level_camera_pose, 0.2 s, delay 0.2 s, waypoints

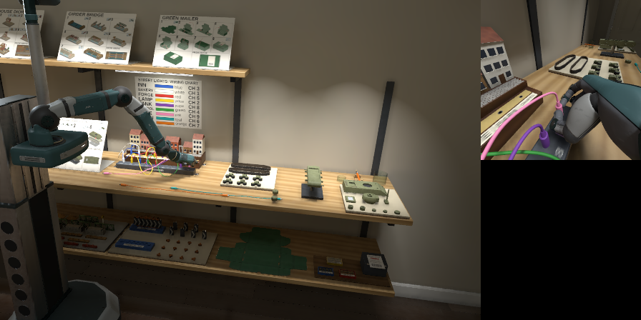R -264 779 1979, 5 76 65, 100 -4 -2, 2, tips 19 35 107, 20 58 107, 6 46 63. Base. Camera 822, 1 35 94, 100 -4 0
R434695745505576565600496498002t500500500i500500500m500500500 B500500500

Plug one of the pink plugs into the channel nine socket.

R434695744505576564600496497001t501517490i502485491 B501500500
